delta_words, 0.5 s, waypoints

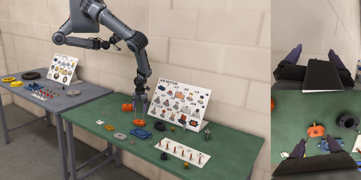R 43 674 1425, 0 100 0, 86 0 -50, 71. L -61 195 1888, 84 -51 17, 20 0 -98, 94. Base. Camera 1640, 1 35 94, 100 -2 0

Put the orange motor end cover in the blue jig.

R right 4 up 39 near 90 cw 6 close 10 L right 0 tipaway 0 B500500500
